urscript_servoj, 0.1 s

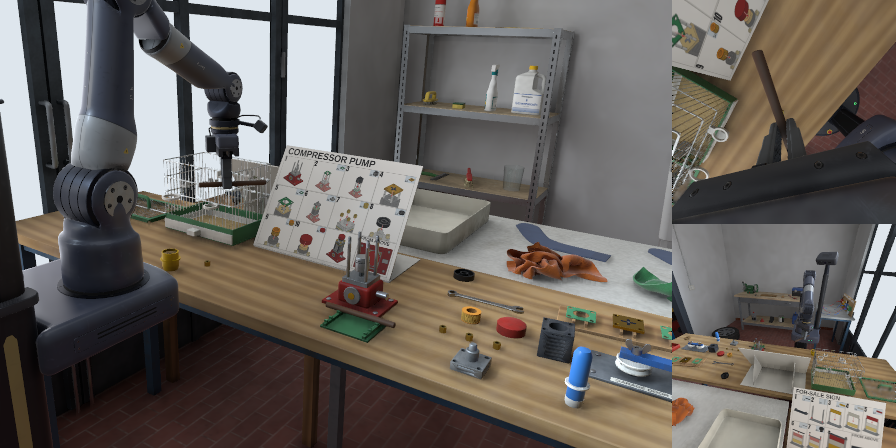R joints -3 17 100 -1 62 44, 424 17 1038, 0 -2 -100, -64 -77 1, 11. Torso joints 531. Base. Camera -556 -877 1362, 82 49 -30, 52 -85 4
servoj([-0.0561, 0.2996, 1.7499, -0.0199, 1.0896, 0.7593])
rq_move(230)
set_torso([0.531])
set_base([0.000, 0.000, 0.0000])

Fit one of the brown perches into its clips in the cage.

servoj([-0.1731, 0.3521, 1.6335, -0.0146, 1.1473, 0.7553])
rq_move(254)
set_base([0.000, 0.000, -0.0001])
